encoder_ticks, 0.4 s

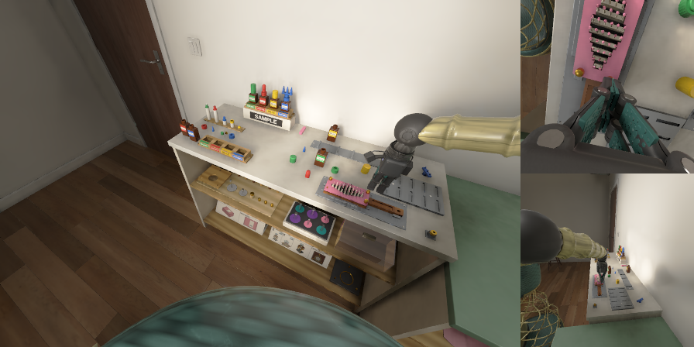R joints 130 56 42 118 -77 -68 -19, 642 -311 69, 1 0 -100, 94 -34 1, 0. Torso joints 591. Base. Head 10 45. Camera 130 13 591, 69 12 -71, 17 -99 0
3526,2680,2521,3392,1174,1274,1829,0,591,0,0,2048,2158,2564

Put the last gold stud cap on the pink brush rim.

3548,2685,2537,3389,1198,1243,1820,0,592,0,0,2048,2158,2564
